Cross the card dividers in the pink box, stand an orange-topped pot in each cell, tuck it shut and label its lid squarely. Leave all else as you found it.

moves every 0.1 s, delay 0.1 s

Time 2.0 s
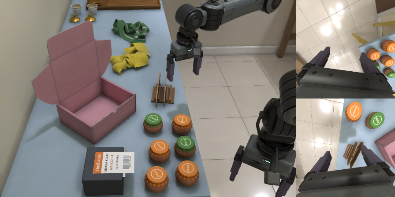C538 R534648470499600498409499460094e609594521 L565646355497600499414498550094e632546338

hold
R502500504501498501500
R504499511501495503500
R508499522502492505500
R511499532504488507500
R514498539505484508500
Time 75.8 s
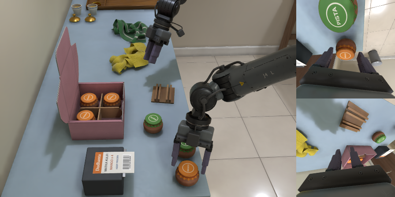C538 R503652502468587463549482415030e587565568 L532672388487592463595500468076e591561375

hold
hold
L500499500500500500475
L500500500
hold
hold
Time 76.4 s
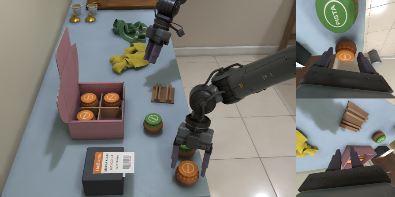C538 R503652502468587463549482415030e587565568 L532673387487592463595500468072e591562375

hold
hold
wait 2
L500492500e500496493
L500481500e502493488
L500468499e505489483
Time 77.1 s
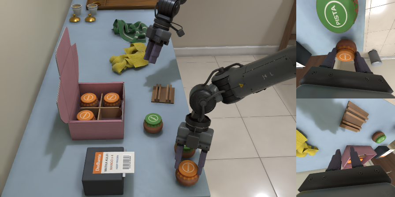C538 R503652502468587463549482415030e587565568 L532672388487592463595500468055e591561374

L499458502500501500500e503488480
L491455508500505500500e493493480
L482458516500510500500e481501484
L470473525499517500500e471511494
L462489533499523500500e467518504
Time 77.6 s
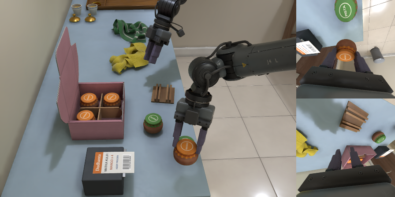C538 R503652502468587463549482415030e587565568 L528650391484592465592501460055e589557364

L457497537500525500500e468518508
L457499538500525500500e470515508
L457499537500525500500e472512508
L457499538500525500500e475511508
L458499538500526500500e478509509
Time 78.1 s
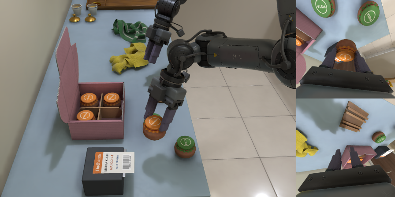C538 R503652502468587463549482415030e587565568 L505648411470592475564500423055e571566367

L458499538501526500500e481508510
L458499538501525500500
L459498537501525500500
L462498535501523500500
L467499531500520501500
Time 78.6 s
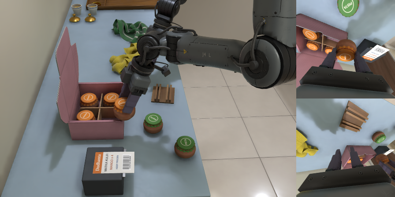C538 R503652502468587463549482415030e587565568 L482648432462592492520500402055e560571375

L476499523500515501500
L485499515501510500500
L493499507501505500500
hold
L500499499500500500500
